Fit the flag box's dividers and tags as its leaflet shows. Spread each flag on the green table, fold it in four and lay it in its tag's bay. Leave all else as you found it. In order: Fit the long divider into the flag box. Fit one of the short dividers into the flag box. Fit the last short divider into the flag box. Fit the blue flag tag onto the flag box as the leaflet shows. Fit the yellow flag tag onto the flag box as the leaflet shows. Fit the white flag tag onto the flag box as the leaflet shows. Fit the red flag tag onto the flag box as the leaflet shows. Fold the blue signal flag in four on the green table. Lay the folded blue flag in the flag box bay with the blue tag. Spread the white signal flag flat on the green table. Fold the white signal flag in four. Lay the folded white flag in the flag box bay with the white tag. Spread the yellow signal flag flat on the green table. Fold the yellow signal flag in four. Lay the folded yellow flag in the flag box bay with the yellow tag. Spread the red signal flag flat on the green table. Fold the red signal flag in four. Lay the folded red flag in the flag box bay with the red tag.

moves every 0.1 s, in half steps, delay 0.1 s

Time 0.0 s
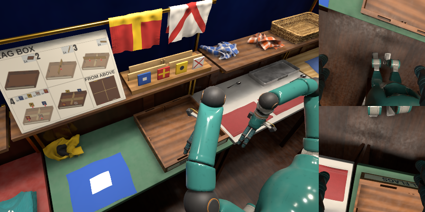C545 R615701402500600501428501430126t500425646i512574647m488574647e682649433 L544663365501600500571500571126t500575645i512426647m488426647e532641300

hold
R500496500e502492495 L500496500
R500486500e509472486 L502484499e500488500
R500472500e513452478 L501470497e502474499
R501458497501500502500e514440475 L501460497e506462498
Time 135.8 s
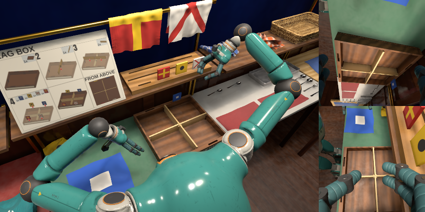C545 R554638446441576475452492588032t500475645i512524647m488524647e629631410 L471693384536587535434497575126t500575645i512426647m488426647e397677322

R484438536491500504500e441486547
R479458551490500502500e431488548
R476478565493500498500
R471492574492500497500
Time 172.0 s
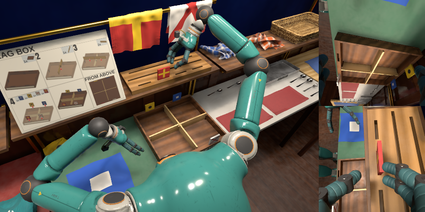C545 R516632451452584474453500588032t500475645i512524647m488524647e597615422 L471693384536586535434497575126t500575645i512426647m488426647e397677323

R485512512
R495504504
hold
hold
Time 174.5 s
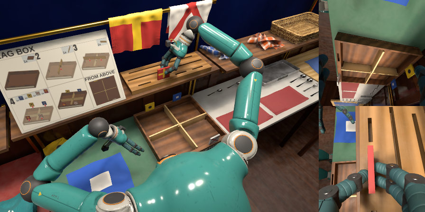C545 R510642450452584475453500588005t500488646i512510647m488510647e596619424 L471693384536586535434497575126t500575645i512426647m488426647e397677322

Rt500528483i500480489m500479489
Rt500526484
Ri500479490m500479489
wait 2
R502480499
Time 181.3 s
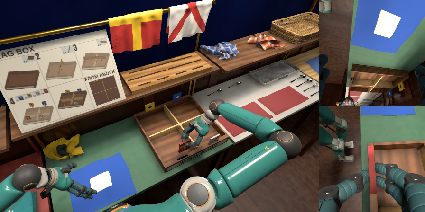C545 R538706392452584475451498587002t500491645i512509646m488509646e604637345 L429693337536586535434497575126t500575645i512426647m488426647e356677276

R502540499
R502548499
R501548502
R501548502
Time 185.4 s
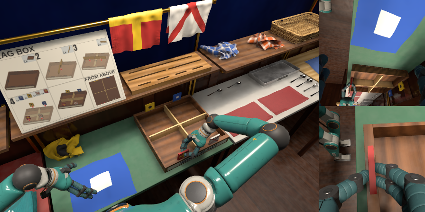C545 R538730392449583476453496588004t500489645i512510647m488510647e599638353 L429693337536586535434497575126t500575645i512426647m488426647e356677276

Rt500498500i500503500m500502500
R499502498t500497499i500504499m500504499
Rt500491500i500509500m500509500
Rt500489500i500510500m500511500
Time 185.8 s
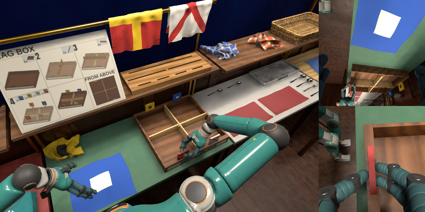C545 R538730392450583476453496588013t500484645i512515646m488514646e599638353 L429693337536586535434497575126t500575645i512426647m488426647e356677276

hold
hold
Ri500502500
hold
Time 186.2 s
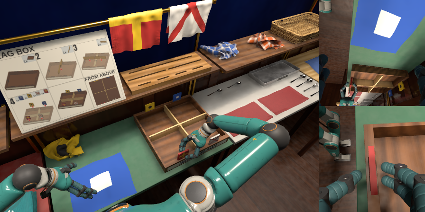C545 R538730392449583476453496588029t500476645i512522646m488523646e599638353 L429693337536586535434497575126t500575645i512426647m488426647e356677276

hold
hold
hold
hold
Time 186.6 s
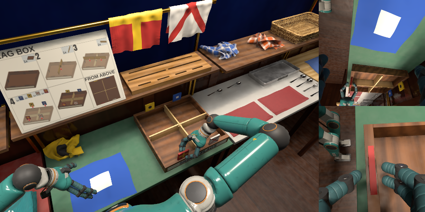C545 R538730392449583476453496588030t500476645i512523646m488523646e599638353 L429693337536586535434497575126t500575645i512426647m488426647e356677276

hold
hold
R505478502t500494500i500506500m500506500 L498500501t500495500i500505500m500505500
R508454505t500490500i500510500m500510500 L494502502499502503500t500488500i500512500m500512500
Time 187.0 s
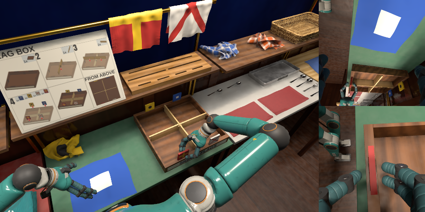C545 R538728392449583476453497588032t500475645i512524646m488524647e600638352 L429693337536586535434497575126t500574646i512428647m488428647e356677276

R508440505502496499500i500509500 L492502501497504503500t500488500i500512500m500512500
R502440506504492499500 L492504501497504503500t500490500i500511500m500511500
R487452505507484497500 L490504502497504503500t500493500i500511500m500511500
R474468504512478498500 L488504502498504505500t500495500i500511500m500511500
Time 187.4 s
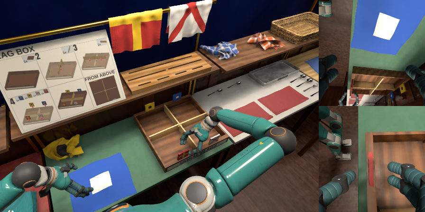C545 R539716393452584476447494585049t500466645i512532646m488532647e602636348 L427693337534588532436497577099t500560646i512443647m488443647e356676276

R465480503514474497500 L489504504498504505500t500495500i500511500m500511500
R463484504516470496500 L491504504497504503500t500494500i500511500m500511500
R462484502518470495500 L490504502497504503500t500492500i500511500m500511500
R462484502516470496500 L490504502497504503500t500491500i500511500m500511500
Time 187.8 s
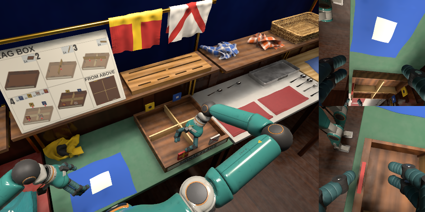C545 R530712394460589477429486569050t500466645i512533646m488533647e599636352 L425694338532590529439496579075t500551646i512458647m488458647e356676276

R462486502516470496500 L490504502498504505500t500491500i500510500m500510500
R462486502516472496500 L490504502498506505500t500491500i500505500m500505500
R461486500518472495500 L488504502497506503500t500492500i500504500m500504500
R462486502517470494500 L489504504497504503500t500491500
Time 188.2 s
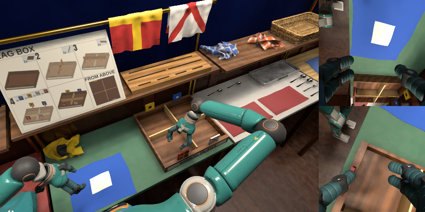C545 R523709394467592480417482552050t500466645i512533646m488533647e596636357 L423695338531591527442496581059t500541646i512465647m488465647e356675277

R462486502515470494500 L491504504498504505500t500497499i500505499m500505499
R462486502516472496500 L491502504498504505500t500489498i500511498m500511498
R464486501516472496500 L490502502497504503500t500497500i500502500m500502500
R463488499516470496500 L490504502495504504500i500497500m500497500
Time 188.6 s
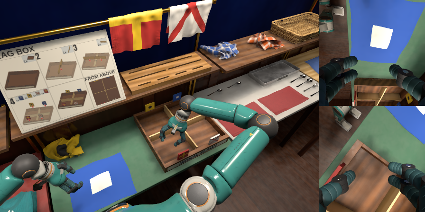C545 R515706395475596485407480530050t500466645i512533646m488533647e591635363 L420696339529593524445496583042t500532645i512473646m488473646e356674277

R465490498514468497500 L490504502496504506500
R468494500509468496500e471490524 L490504502498504505500
R470498499507468497500e467490526 L490504502497504503500
R470500499507468497500 L488504502497504503500
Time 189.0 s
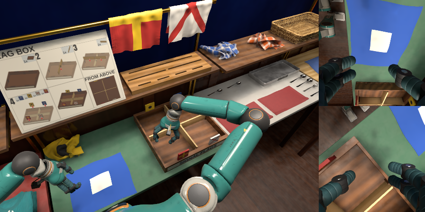C545 R508705395481597487402481505050t500466645i512533646m488533647e585633368 L418697339527594520447496585049t500534646i512468646m488468646e356674278

R471500496507468497500 L490504502497504503500
R471500496507468497500 L491504504498504505500
R471500496507468497500 L491504504498506505500
R471500498507466497500 L490504502497506503500
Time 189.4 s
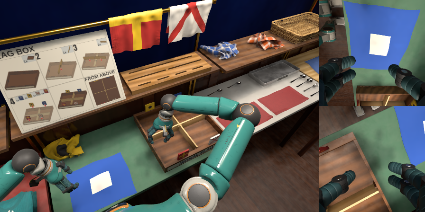C545 R502705394486598488403484481050t500466645i512533646m488533647e578633373 L416698340524595518451497587049t500534646i512467646m488467646e356673279

R471500496507466495500 L490504502497504503500
R471500496507468495500 L488504502498504505500
R471500496507468497500 L488504502498504505500
R471500496507468497500e468492517 L490504502497504503500
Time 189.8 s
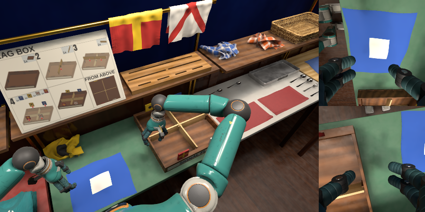C545 R496705394491599490411488457050t500466645i512533646m488533647e571633377 L413698340522596515454497589049t500534646i512467646m488467646e356672279

R471500498507468497500e467490515 L491504504497504503500
R471500498507468497500 L489506504497502503500
R473500496507466497500 L489506504498502505500
R471498496507466497500 L489504504496502506500e498482501
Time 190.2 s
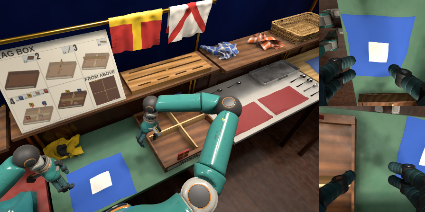C545 R490705393496600494424493435050t500466645i512533646m488533647e564631380 L411700341520597512456498590049t500534646i512467646m488467646e356672280

R471500496507468497500 L487506505496502506500e497476499
R471500496506468498500 L487506505e497480497
R471502496506468498500 L487508505497500503500
R473502496506468498500 L487508505498500505500
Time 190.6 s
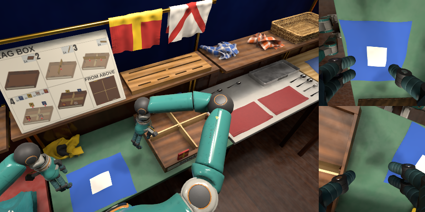C545 R484705393499600498442498419050t500466645i512533646m488533647e557631383 L408701342517598509457499590049t500534646i512467646m488467646e356669280

R473502496506466498500 L488508507498500505500
R474504493502466499500 L488508507498500505500
R476504492500466500500 L486508508498498505500
R476506492500466500500 L486508508498498505500
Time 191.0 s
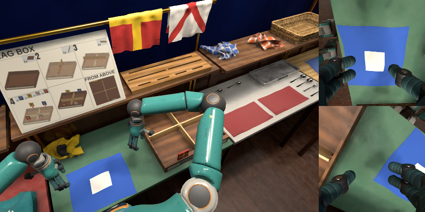C545 R478706391500600500464500407050t500466645i512533646m488533647e551632385 L405703343513599508456499590049t500534646i512467646m488467646e356669281

R476506492502466499500e474500506 L486510508495498504500
R476506494500468500500e478498504 L486510508495498504500
R476506492501468502500 L484508508498498505500e501492504
R476506492501466502500 L484508508498498505500e500484500
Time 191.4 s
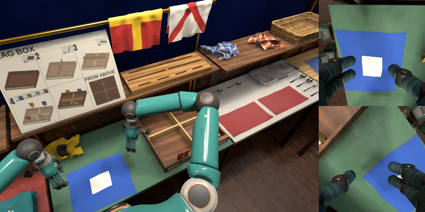C545 R473707390500600500488500401050t500466645i512533646m488533647e546632386 L402705345509599505455500589049t500534646i512467646m488467646e357668282

R476504492500466500500 L486510508498496505500e500484500
R476506492500466500500 L486510508498496505500e499486503
R476506492500466500500 L486510508498498505500
R476506492500466500500 L486510508498498505500
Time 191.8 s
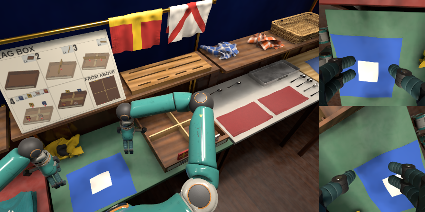C545 R467708388500600500514500401050t500466645i512533646m488533647e541634387 L399707347505600503453500588049t500534646i512467646m488467646e357665283

R474504493501466502500 L486508508498498505500
R476506492501468502500 L486508508498498505500
R478506493500470500500 L486508508497498503500
R481504495502472499500 L488508507497498503500
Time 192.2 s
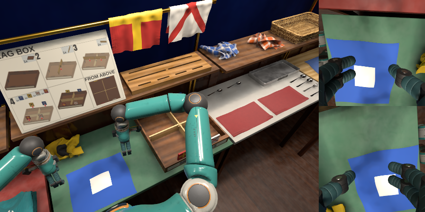C545 R462709386500600500538500407050t500466645i512533646m488533647e536636388 L396709348502600501452500588049t500534646i512467646m488467646e357666284

R483504496502478499500 L490508506497498503500
R488502496500484500500 L493504503
R493502498 L496502501499500503500
R497500499500498500500
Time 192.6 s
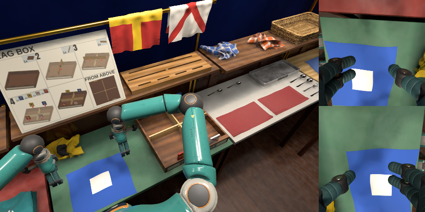C545 R459710386500600500549500413050t500466645i512533646m488533647e533637388 L394710349500600500451500587049t500534646i512467646m488467646e358666285

hold
hold
R499516503t500504500i500495500m500495500 L500514504t500494500i500504501m500504501
R494532507e488512502 L501532508
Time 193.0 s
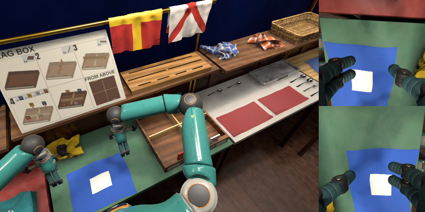C545 R459711386500600500549500413048t500467645i512532646m488532647e532637388 L394711349500600500451500587048t500533646i512468646m488468646e358666286

R490548508t500504500i500495500m500495500e484520504 L501548514t500494499i500505500m500505500
R487556510t500501500i500500501m500499500e482526505 L500556517i500502499m500502499
R487564511t500506499i500496499m500495499 L500562517t500492498i500506499m500506499
R485566512t500503500i500498500m500498500 L501566519t500498500i500502500m500502500
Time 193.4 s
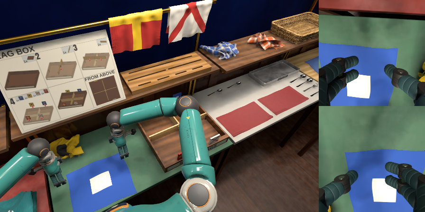C545 R457723388501600500549500413040t500471645i512528647m488527646e528643389 L394723353500600499451501587036t500526645i512473646m488473646e360672287

R485566512t500505499i500495499m500495499 L500564522t500495499i500505499m500505499
R487564516t500499500i500500501m500501500 L498564522t500503501i500499500m500499500
R482558524m500501500 L492560529
R476554533t500499501i500501500e470532499 L488556537i500498501m500498501
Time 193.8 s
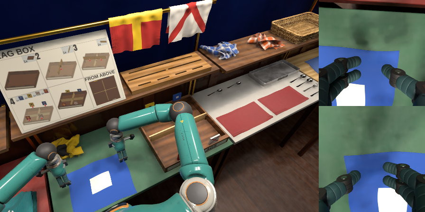C545 R453736392501600500549500413035t500473645i512526647m488525646e523652390 L394736358500600499451501587033t500525645i512475646m488475646e363679290

R478548532 L488548535
R482544526 L489542528
R489536515 L494536517
R496530506 L500532506
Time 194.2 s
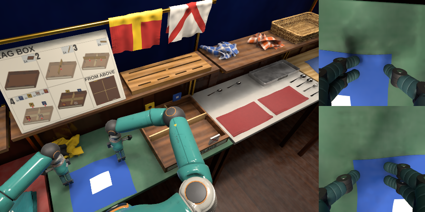C545 R449746397500600500549499413036t500473645i512526646m488526646e518658389 L392746364500600499451501587035t500527645i512474647m488474647e366683294

R500518500 L500518500
hold
hold
hold
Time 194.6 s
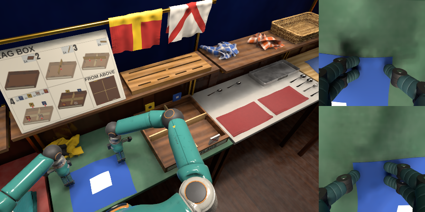C545 R449748397500600500549500413036t500473645i512526646m488526646e517660389 L392748364500600500451500587035t500527645i512474647m488474647e366684294

hold
R501502502 L500502500
R501504502 L500504500
R500506500 L500506500
R499506498 L500506500
R500506500 L500506500
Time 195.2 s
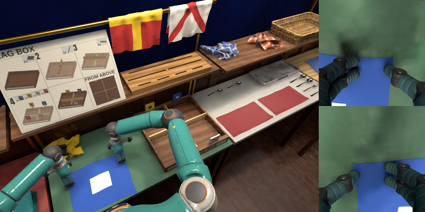C545 R449749397500600500549500413036t500473645i512526646m488526646e517660389 L392749364500600500451500587035t500527645i512474647m488474647e367685294

R500506500 L500508500
hold
Rt500499500
Ri500501501
L500504500
R500506500
Lt500501500
hold
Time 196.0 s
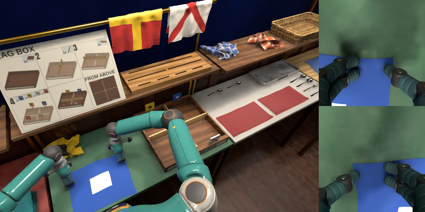C545 R449749397500600500549500413036t500473645i512526646m488526646e517660389 L392749364500600499451501587036t500527645i512474646m488474646e367685294

hold
Rt500504501i500496501m500496501 Lt500495500i500504500m500505500
Rt500504500
R500506500t500505500i500495500m500496500 Lt500495500i500504500
R500506500t500505500i500495500m500494500 L499504503t500495500i500504500m500504500
R500504500t500505500i500495500m500494500 L499506503t500495500i500504500m500504500
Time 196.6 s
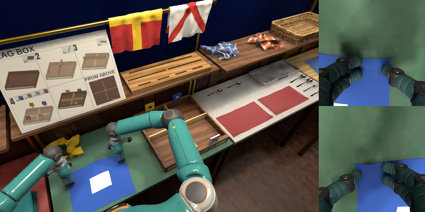C545 R449749397500600500549500413027t500478645i512521646m488521647e517660389 L392749364500600500451500587025t500522645i512479646m488479646e367685294

Rt500505500i500495500m500495500 Lt500495500i500504500m500504500
Rt500505500i500495500m500494500 Lt500495500i500504500m500504500
R501506502t500505500i500495500m500494500 L499504498t500495500m500504500
Rt500505500i500495500m500494500 Lt500495500i500503500m500504500
